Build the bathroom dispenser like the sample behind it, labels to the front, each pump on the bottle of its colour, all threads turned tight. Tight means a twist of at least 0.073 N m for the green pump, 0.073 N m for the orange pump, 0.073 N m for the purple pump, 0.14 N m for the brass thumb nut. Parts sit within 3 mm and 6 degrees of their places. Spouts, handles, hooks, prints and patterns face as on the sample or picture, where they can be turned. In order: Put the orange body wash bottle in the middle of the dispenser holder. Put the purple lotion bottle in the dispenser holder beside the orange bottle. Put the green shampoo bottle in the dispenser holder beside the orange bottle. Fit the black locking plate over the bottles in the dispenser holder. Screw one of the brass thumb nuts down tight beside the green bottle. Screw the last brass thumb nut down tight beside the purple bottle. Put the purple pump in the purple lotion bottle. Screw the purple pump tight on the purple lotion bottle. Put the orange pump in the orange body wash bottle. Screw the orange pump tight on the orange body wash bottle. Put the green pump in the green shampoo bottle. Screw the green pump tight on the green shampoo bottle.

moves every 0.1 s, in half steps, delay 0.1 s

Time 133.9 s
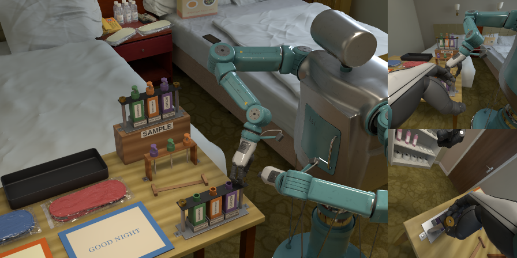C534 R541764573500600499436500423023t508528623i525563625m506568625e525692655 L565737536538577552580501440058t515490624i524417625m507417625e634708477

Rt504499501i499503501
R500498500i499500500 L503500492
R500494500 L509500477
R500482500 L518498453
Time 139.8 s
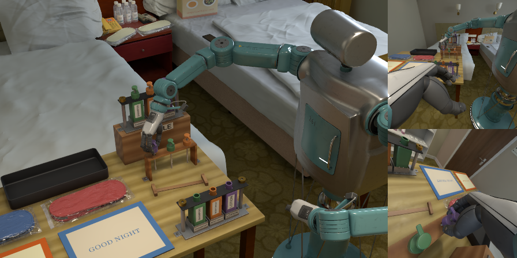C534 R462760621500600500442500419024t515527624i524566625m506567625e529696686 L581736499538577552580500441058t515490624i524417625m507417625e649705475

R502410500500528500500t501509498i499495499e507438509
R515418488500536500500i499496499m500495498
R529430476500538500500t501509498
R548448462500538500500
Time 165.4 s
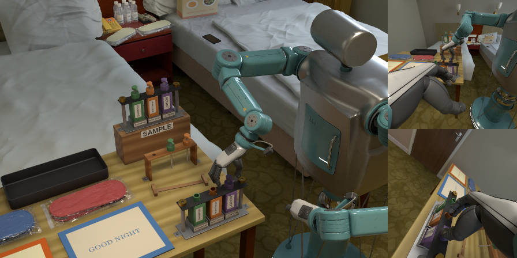C534 R527755561500600500404500471041t517520624i524575626m507575625e529690636 L581736499538577552580500441058t515490624i524417625m507417625e649705475

R480458537500500500500t502507499
R470466566t496495500
R462480587t495491501e483480595
R457492596500498500500t495491501e487490606
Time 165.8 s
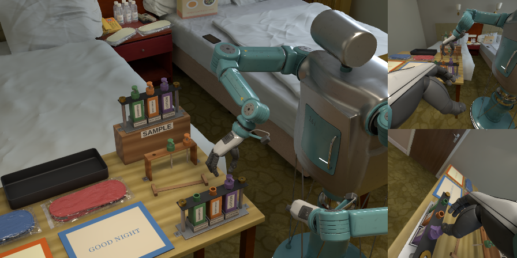C534 R523747570500600500404500471035t519526624i524575626m507575625e527685650 L580737499538577552580500441058t515490624i524417625m507417625e649705475

R456502600e493498610
R456506600e501502607
R456506598
R456506598500498500500
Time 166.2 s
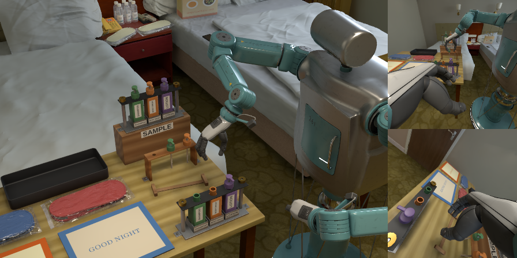C534 R514747591500600500404500470041t515519625i524575626m507575625e527685672 L580737499538577552580500441058t515490624i524417625m507417625e649706475

R454506598
R456508600e532510601
R456508598502498500500
R456508598
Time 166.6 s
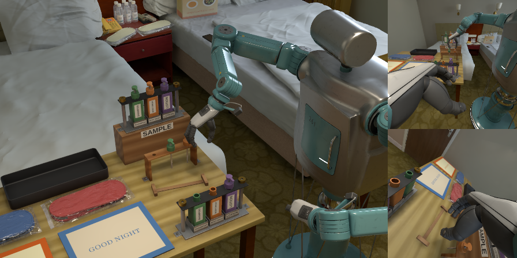C534 R504749611500600500405500469042t515519625i524575626m507575625e533688694 L580736499538577552580500441058t515490624i524417625m507417625e649705475

R456512600
R459516592500500500500
R465524579
R473528558
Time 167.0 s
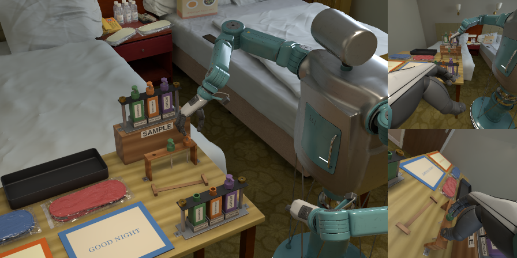C534 R496752631500600500405500468042t515519625i524575626m507575625e543692709 L580737499538577552580500441058t515490624i524417625m507417625e648705475

R484528534500498500500
R494522515
hold
hold
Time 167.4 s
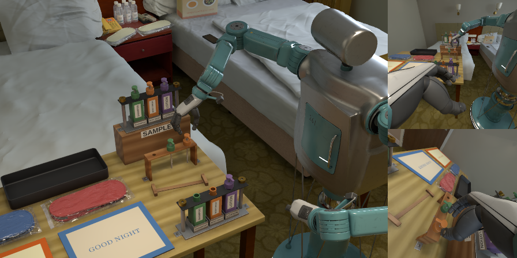C534 R493756637500600500405500467042t515519625i524575626m507575625e545694712 L580737499538577552580500441058t515490624i524417625m507417625e649705475

R500500500
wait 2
R500516498500502500500
R500534498
R500550500500502500500
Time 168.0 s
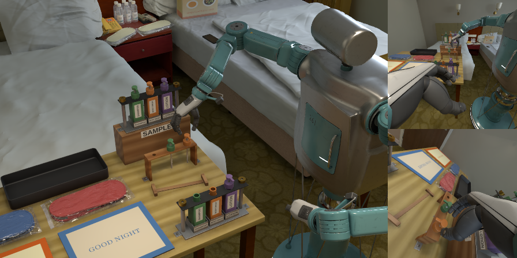C534 R493759637500600500405500468042t515519625i524575626m507575625e544695711 L581736499538577552580500441058t515490624i524417625m507417625e649705475

R500554500
R502544498e491508491
R500530500
R500514500
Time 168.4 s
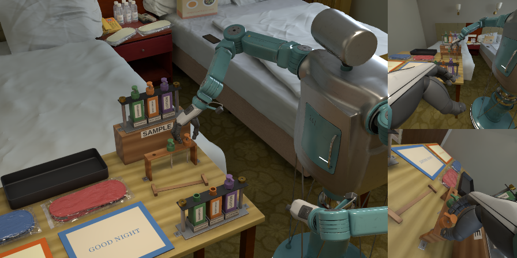C534 R493768637500600500405500469042t515519625i524575626m507575625e543698710 L580737499538577552580500441058t515490624i524417625m507417625e648705475

hold
hold
hold
hold
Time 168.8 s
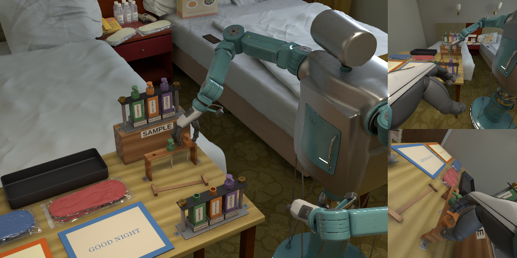C534 R493769637500600500405500469042t515519625i524575626m507575625e543698710 L580737499538577552580500441058t515490624i524417625m507417625e649705475

Rt500506500i500495500m500495500
hold
Rt500506500i500494500m500495500
Rt500505500i500494500m500495500
Rt500504500i500495500m500495500
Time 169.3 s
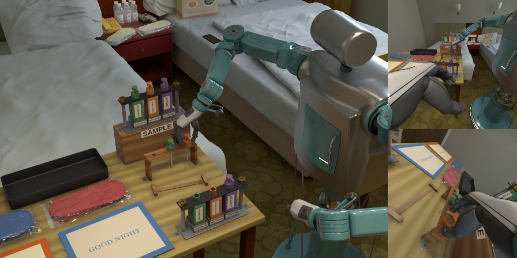C534 R493769637500600500405500469030t516525625i524570626m507570625e543698710 L580737499538577552580500441058t515490624i524417625m507417625e649705475

Rt500504499i500498499m499498499
Rt501512496i499495498m499496498
Rt501519494i499492498m499493497
Ri499491498
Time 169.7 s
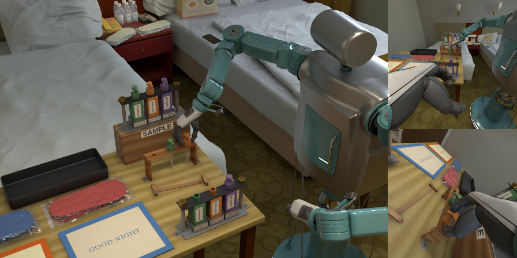C534 R493769637500600500405500469026t516527624i524567625m506568625e543698710 L580737499538577552580500441058t515490624i524417625m507417625e649705475

Rt501517495m500491497
Rt502518495i498490497m500490497
hold
Rm500491497
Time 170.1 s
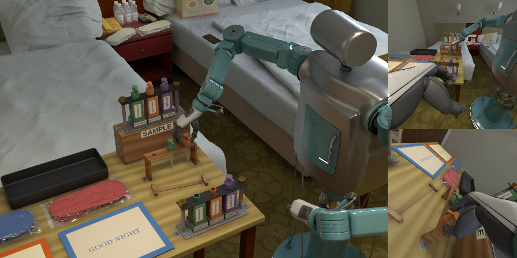C534 R493769637500600500405500469024t515528624i524567625m506567625e543698710 L580737499538577552580500441058t515490624i524417625m507417625e649705475

R500498500
R500484500
R500462500t501517495i499491498m500492497
R498434500
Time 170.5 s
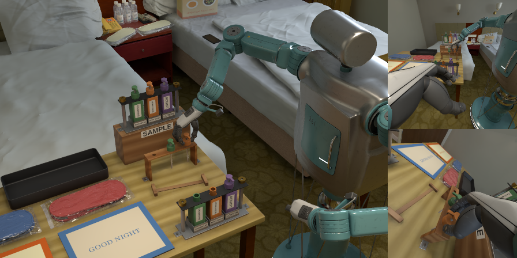C534 R493767637500600500405500469024t515528624i523567625m506567625e543697710 L580737499538577552580500441058t515490624i524417625m507417625e649705475

R498412500
R500396500500496498500t501516496i499492498
R501392494500490498500t501515496m500493498e509466507
R512408462500488500500e488464483
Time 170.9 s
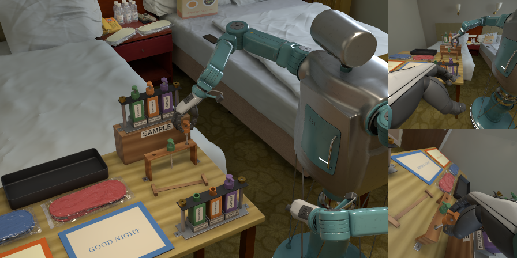C534 R493749637500600500406500467024t515528624i524567625m506567625e546692713 L580737499538577552580500441058t515490624i524417625m507417625e649705475

R521432425500488500500t501514496e468462454
R528458400500488500500i499493498e456464435
R529470392500486500500t501513497m500494498e454464423
R531476391500486500500e458466419
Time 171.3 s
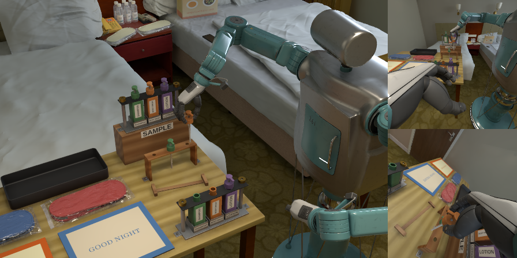C534 R497736621500600500409500459024t515528624i524566625m506567625e538684701 L580737499538577552580500441058t515490624i524417625m507417625e648705475

R533480391500488500500
R533484389500488500500
R533484387498488500500t501513497i499494499
R533482389498486500500t501512497e480476404
